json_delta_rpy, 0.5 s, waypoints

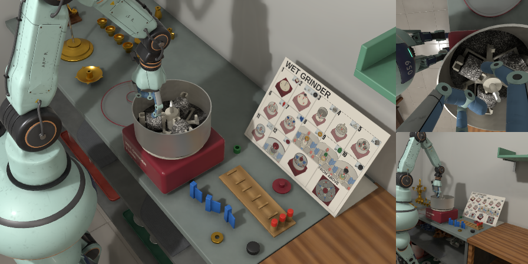R 328 17 247, -11 7 -99, 83 -54 -13, 61, tips 0 28 103, 38 22 147, -38 22 147. Base. Camera -258 -1009 1365, 41 55 -73, 80 -60 0

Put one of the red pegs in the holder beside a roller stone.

{"arm": {"position": {"x": 0.7, "y": -0.7, "z": 11.0}, "rotation": {"roll": 0.0, "pitch": 0.2, "yaw": 0.0}, "thumb": {"thumb_x": 0.0, "thumb_y": 0.0, "thumb_z": -0.1}, "index": {"index_x": 0.4, "index_y": -0.1, "index_z": 0.0}, "middle": {"middle_x": 0.2, "middle_y": 0.0, "middle_z": -0.1}}, "base": {"forward": 0.0, "left": 0.3, "turn_left": 0.0}}
